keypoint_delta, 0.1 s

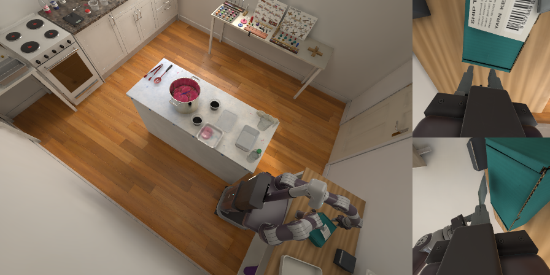R 1048 1492 -111, 88 24 -42, -17 96 21, 0. L 1185 1497 -70, 9 99 -5, -63 10 77, 36. Base. Camera 1635, 7 91 40, 100 -8 0

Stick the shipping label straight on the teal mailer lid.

R499505500499504502501496500 L492501493 B500500500
